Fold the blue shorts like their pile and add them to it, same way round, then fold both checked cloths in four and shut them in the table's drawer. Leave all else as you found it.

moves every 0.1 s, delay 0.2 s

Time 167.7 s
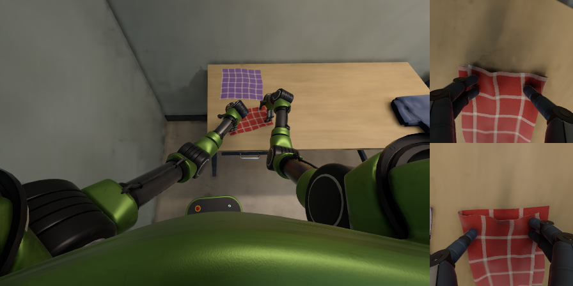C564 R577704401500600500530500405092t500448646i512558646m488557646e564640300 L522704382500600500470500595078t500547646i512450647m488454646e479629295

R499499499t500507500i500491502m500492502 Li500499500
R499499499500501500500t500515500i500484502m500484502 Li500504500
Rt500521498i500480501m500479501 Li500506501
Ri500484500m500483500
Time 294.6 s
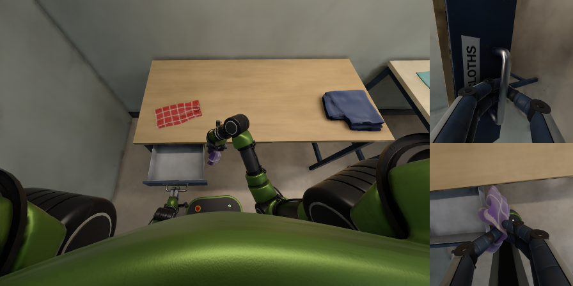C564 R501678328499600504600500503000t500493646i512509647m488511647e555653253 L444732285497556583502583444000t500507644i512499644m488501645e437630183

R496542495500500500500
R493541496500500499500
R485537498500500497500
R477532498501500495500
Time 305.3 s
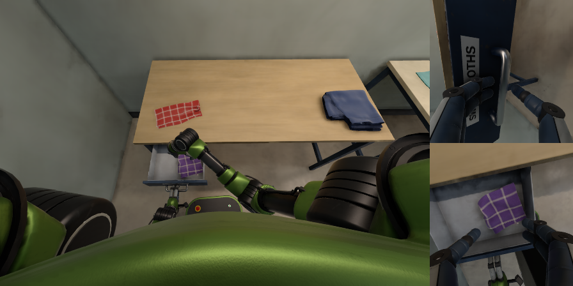C564 R457694324505600504600495492070t500456645i512542646m488543647e538650268 L444732285497556583502583444031t500526646i512478646m488478646e437630184

R501499500 Li500497501
Lm500497501
R505497500 L501497498499500500500
R512494501500501501500 L501494494497500500500i500497501m500497501
R524488502 L501489489494500501500m500497500
R537482503501502502500 L501484485492500501500i500499500m500499500
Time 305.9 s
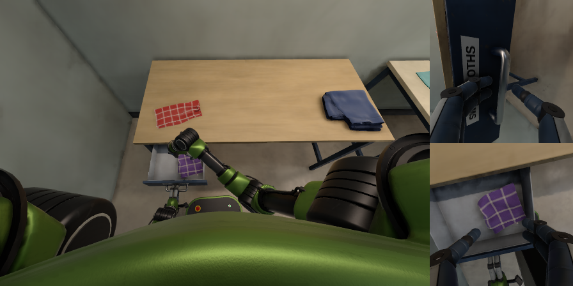C564 R458693324505600504600495492070t500456645i512542646m488543647e538650268 L444731285497556583502583444033t500526646i512476647m488476647e437630183

R546478504502503502500 L501478486490501500500i500501500m500501500e503488486
R551476504502503502500 L500472490490500500500m500501500e525488483
R554476505502504502500 L500465494491500500500
R554478505502503502500 L500460497491500500500
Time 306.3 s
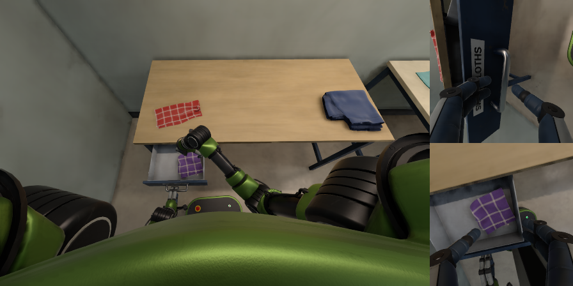C564 R473686326503600505599498488070t500456645i512542646m488543647e548652262 L445725280498566575502576434034t500526646i512475647m488475647e436626179

R554480506502504502500 L499459502492501501500
R553482506502504502500 L497460507495503503500
R554484506502505501500 L496464513497504504500
R554486506503505501500 L495467519498505504500
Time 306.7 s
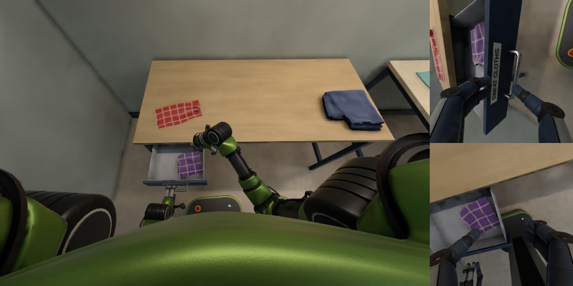C564 R491679329499600508599502484070t500456645i512542646m488543647e554653255 L444711280498572569500569428034t500526646i512475647m488475647e443623176

R555488506503505500500 L495471524498505505500
R555489507503505500500 L495475526498505505500
R554489507502505500500 L495480529498507507500
R551490507502505500500 L495483531497510509500
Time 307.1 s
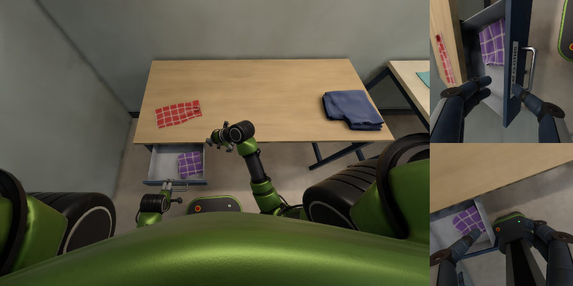C564 R510674331498599511597504478070t500456645i512542646m488543647e558652247 L442700287498574567492567426034t500526646i512475647m488475647e445627179

R550490507502505500500 L495486535496512512500
R548491507502505500500 L495487540496513513500
R547492506502505500500 L495488544496514513500
R545493506502505500500 L495489547496514513500
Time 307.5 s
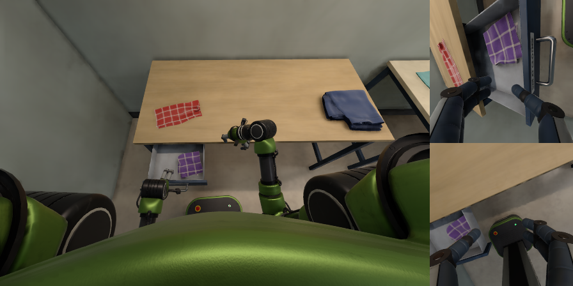C564 R528671334497599514596506472070t500456645i512542646m488543647e556652244 L440695299498577564474561425034t500526646i512475647m488475647e443636191

R542493506502505500500 L496490548496514513500
R539494505502505500500 L496490549496514513500
R535494504502505500500 L496490548495514513500
R531495504502505500500 L496489548494514512500
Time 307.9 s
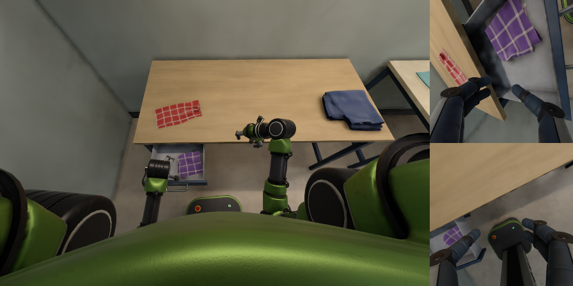C564 R541669336497599516594508467070t500456645i512542646m488543647e554652244 L438692313497579561455553428034t500526646i512475647m488475647e442644204

R525496503502505500500 L497489549493514510500
R518497502503505500500 L498489551493515509500
R512498501502504500500 L499489552492515508500
R507499500 L500488552491515508500
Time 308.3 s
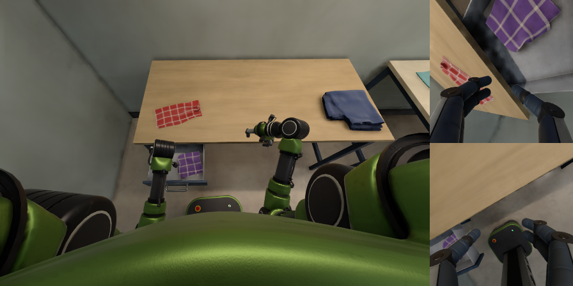C564 R552667338498598519592510461070t500456645i512542646m488543647e552652245 L436688333496584554434539436034t500526646i512475647m488475647e444652229

R505499500 L501488551491515508500
L501489551491515508500
R502499499 L502489549491516508500
R502499498 L502489548491516508500
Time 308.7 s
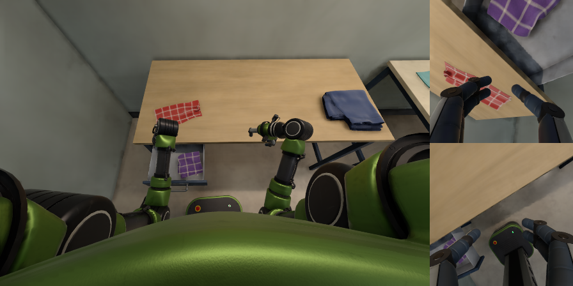C564 R554667338498598520591510460070t500456645i512542646m488543647e552652245 L436685351497589545420525446034t500526646i512475647m488475647e445652252

R502499499 L502490546491515507500
R502500499 L502490546491513506500
R502500499 L502489548490511504500
R502500499 L502488552488508502500
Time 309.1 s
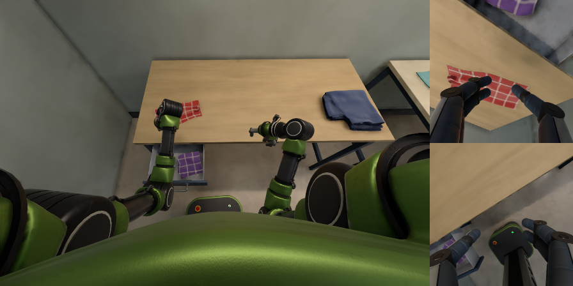C564 R555667338498598520591510460070t500456645i512542646m488543647e552652245 L436682367497594534410512459034t500526646i512475647m488475647e447648272

R502499499 L502487554487506500500
R502499499 L502487556485505500500
R502499499 L502488554485505500500
L502488550485505500500
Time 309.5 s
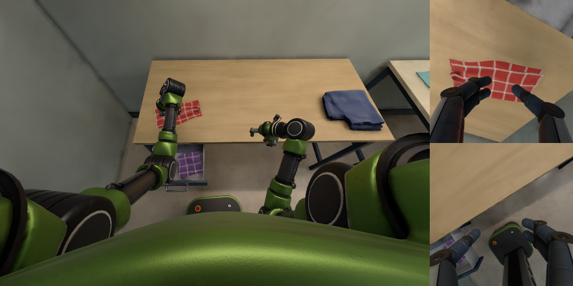C564 R556667338498598520591510460070t500456645i512542646m488543647e552652245 L437678386498598519406505466034t500526646i512475647m488475647e448636296

L502490540487505500500
L502492528490504500500
L501495515
L501497506498501499500
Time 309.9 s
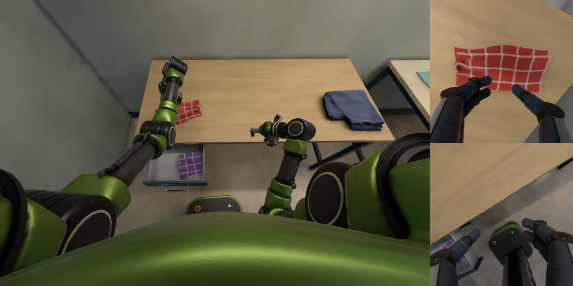C564 R556667338498598520591510460070t500456645i512542646m488543647e552652245 L437675400499600503404500471034t500526646i512475647m488475647e449620315

L500498501
L500499499500500500500
hold
hold
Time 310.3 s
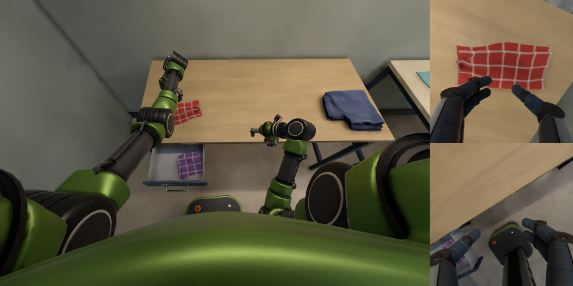C564 R556667338498598520591510460070t500456645i512542646m488543647e552652245 L438674403500600500404500472034t500526646i512475647m488475647e450610322

hold
L499499498
hold
R499500499
hold
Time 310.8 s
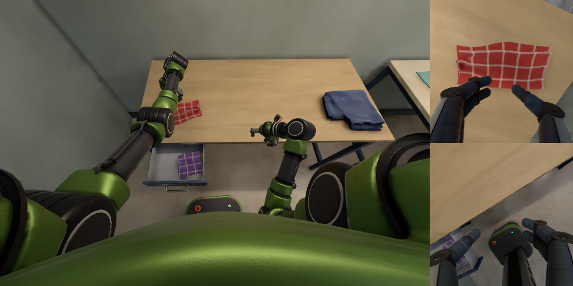C564 R556667338498598520591510460070t500456645i512542646m488543647e552652245 L438674403499600500404499472034t500526646i512475647m488475647e450610322

R499500499
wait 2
R500501499 L500501498
R500507499e500508501 L500506498e500505502
R500515499e500516501 L500515498e500513502
R499524499e500523499 L500524499e500519503
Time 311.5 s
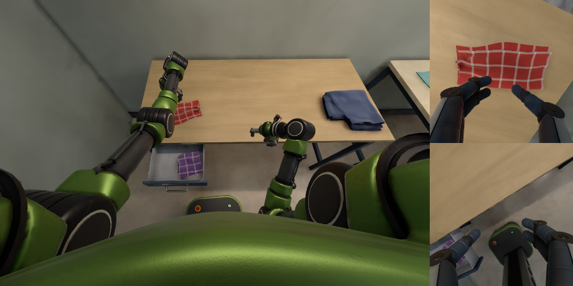C564 R556667338498598520591510460070t500456645i512542646m488543647e552653245 L438674403499600500404499472034t500526646i512475647m488475647e450610322

R499529499e500525498 L500529499e500520503
R500528499e500525499 L500527499e500521503
R500525499e500525500 L500524499e500522502
R500523499e500525501 L499523499e500522502
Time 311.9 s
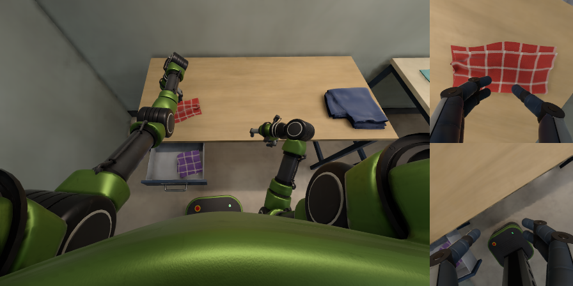C564 R556668338498598520591510460070t500456645i512542646m488543647e552653244 L438676403499600500404499472034t500526646i512475647m488475647e450610322

R500524499e500525501 L499524498e500522502
R500523499e500525501 L499523498e500522502
R500523499e500525501 L500523499e500522502
R500521499e501525502 L500520499e500523501
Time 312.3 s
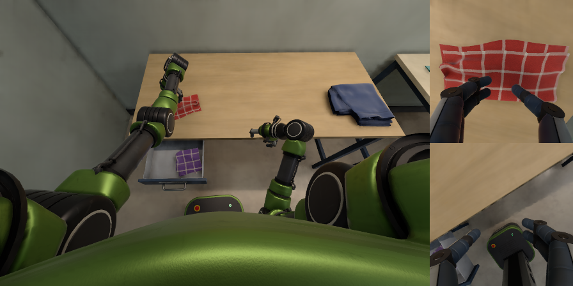C564 R556669338498598520591510460070t500456645i512542646m488543647e552653244 L438676403499600500404499472034t500526646i512475647m488475647e450610322

R500515499e501523504 L500515499e500522501
hold
hold
hold
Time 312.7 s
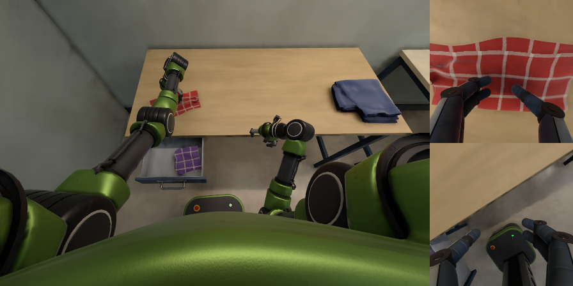C564 R556667338498598520591510460070t500456645i512542646m488543647e552653245 L438675403499600500404499472034t500526646i512475647m488475647e450610322

hold
hold
hold
L499500498500500499500t500506500i500494500m500494500
L498502498t500508500i500492500m500492500
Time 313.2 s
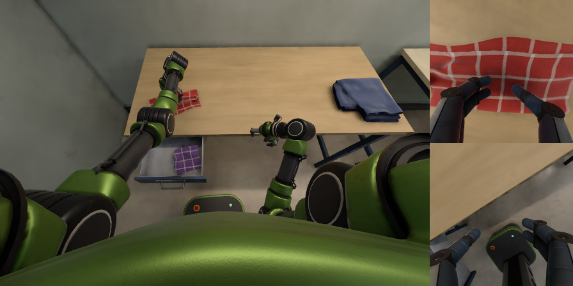C564 R556667338498598520591510460070t500456645i512542646m488543647e552652245 L438674403499600500404499472034t500526646i512475647m488475647e450610322

L497505497500500498500
L497508498
L498510498
L499510498500500499500
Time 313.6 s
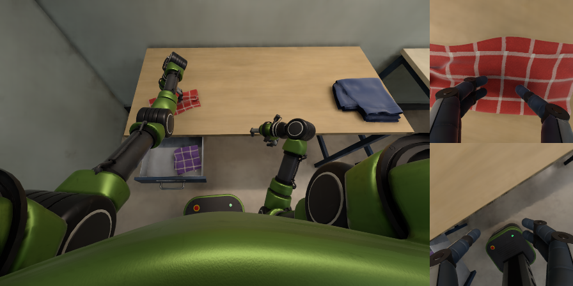C564 R556667338498598520591510460070t500456645i512542646m488543647e552652245 L437676403501600500404501472049t500533646i512468647m488468647e449610322

L500507498
L500505499
hold
hold
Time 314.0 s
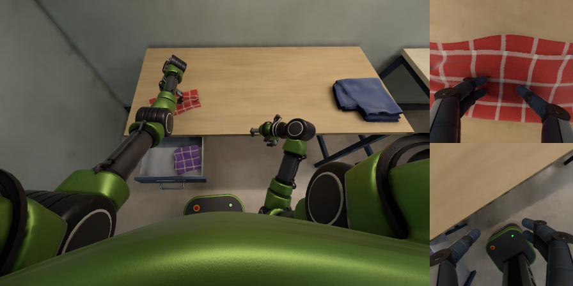C564 R556667338498598520591510460070t500456645i512542646m488543647e552652245 L437679403502600500404502472050t500534646i512467647m488467647e449609322

Li500499499m500500499
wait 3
L499501498
L499502498
Lt500501500
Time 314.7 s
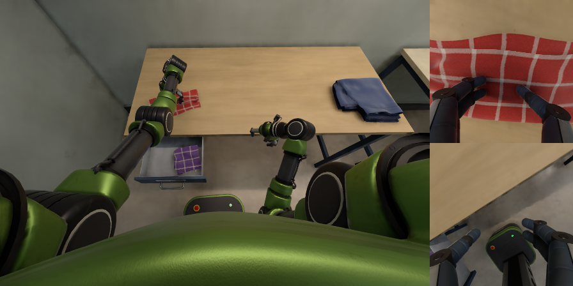C564 R556667338498598520591510460070t500456645i512542646m488543647e552652245 L437679403502600500404501472049t500533645i512467646m488467646e449609323

L500503498
Lt500501500
hold
Lt500501500i500500501m500500501
hold
Lm500499501
Lt500497500i500504500m500504500
Lt500496500i500505500m500505500
Lt500496500i500505500
L499503498500500500500t500496500i500505500m500505500
Lt500496500i500505500m500505500
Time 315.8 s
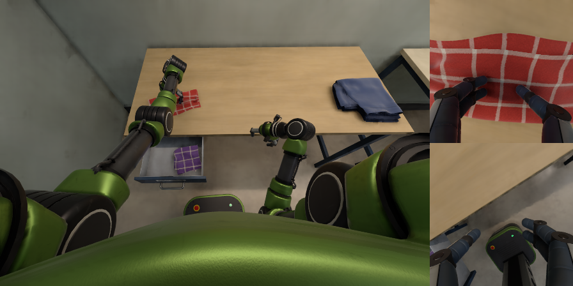C564 R556667338498598520591510460070t500456645i512542646m488543647e552652245 L437679403502600500404502472045t500532645i512470647m488470647e448609323

Lt500496500i500505500m500505500
L499502497t500496500i500505500m500505500
Lt500496500i500505500m500505500
L500503497t500496500i500505500m500505500
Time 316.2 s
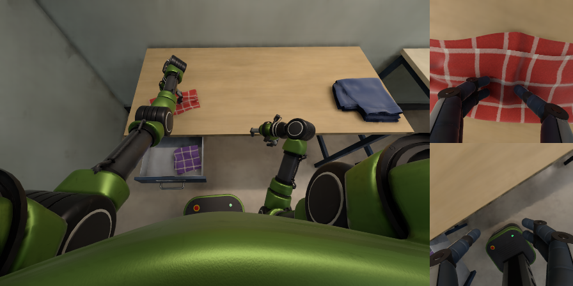C564 R556667338498598520591510460070t500456645i512542646m488543647e552652245 L437679404502600500404502472038t500529645i512473647m488474647e448609323

Lt500496500i500505500m500505500
Lt500496500i500505500m500505500
Lt500496500i500505500m500505500
Lt500496500i500505500m500505500
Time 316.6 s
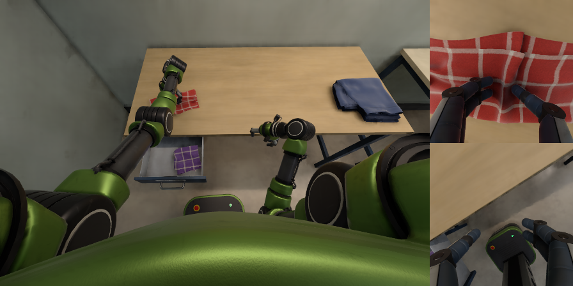C564 R556667338498598520591510460070t500456645i512542646m488543647e552652245 L437679403502600500404502472028t500525645i512479646m488480646e448609323

Lt500496500i500505500m500505500
Lt500496500i500505500m500505500
Li500505500m500504500
Lt500496500i500504500m500504500
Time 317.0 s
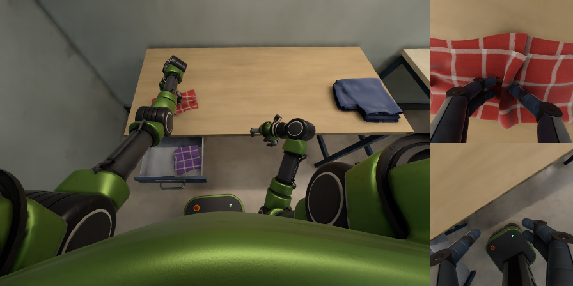C564 R556667338498598520591510460070t500456645i512542646m488543647e552652245 L437679403502600500404502472019t500521645i512484646m488485646e448609323

Li500505500m500504500
Lt500496500m500504500
Lt500496500i500505500m500505500
Lt500498500i500505500m500505500
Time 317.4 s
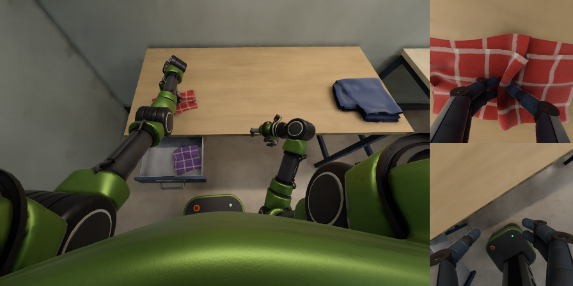C564 R556667338498598520591510460070t500456645i512542646m488543647e552652245 L437679403502600500404502472013t500518645i512488647m488488647e448609323

Lt500501500i500506500m500506500
Li500506500m500502500
Li500506499m500501499
Lt500499500i500507499
